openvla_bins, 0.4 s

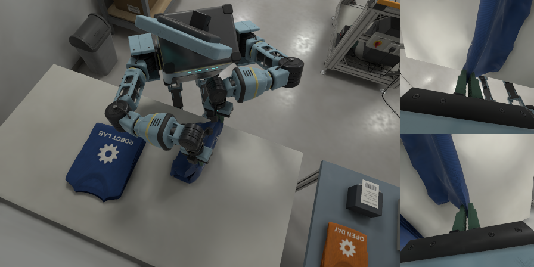R -1 117 966, 14 51 85, 89 31 -34, 6. L 90 -62 1054, 15 49 86, -90 -30 33, 7. Base. Camera 1159, 4 -42 -91

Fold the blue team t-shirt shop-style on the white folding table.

106 118 132 128 128 128 14 106 118 132 128 128 128 15 143 146 128
